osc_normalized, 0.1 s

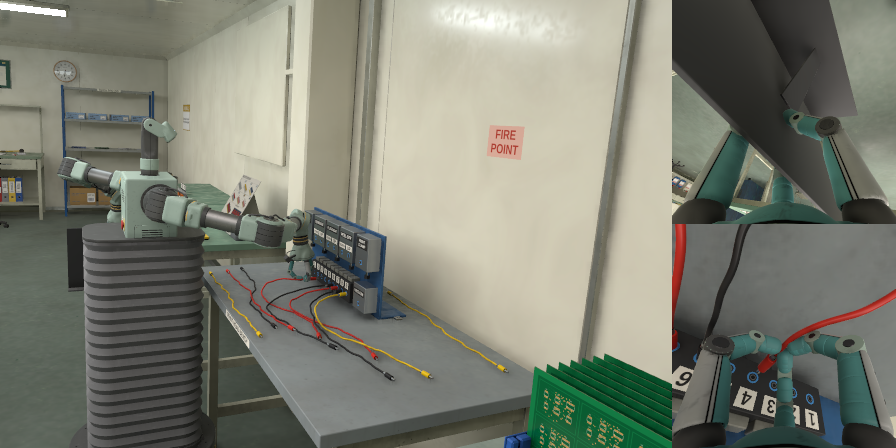R 570 -184 47, 15 0 -99, -5 100 -1, 6, tips 0 -12 133, 10 7 131, -6 5 133. L -64 678 51, -2 25 -97, 3 -97 -25, 0, tips 0 7 146, 5 -6 146, -4 -6 145. Base. Camera -179 -2113 650, 40 90 -18, 91 -40 6

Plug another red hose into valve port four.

[0.003, -0.006, -0.001, 0.000, 0.000, 0.000, 1.00, 0.000, -0.006, 0.000, 0.006, 0.006, 0.005, -0.006, 0.005, 0.006, 0.000, 0.000, 0.000, 0.000, 0.000, 0.000, 0.19, 0.000, 0.000, 0.000, 0.000, 0.000, 0.000, 0.000, 0.000, 0.000, 0.000, 0.000, 0.000]
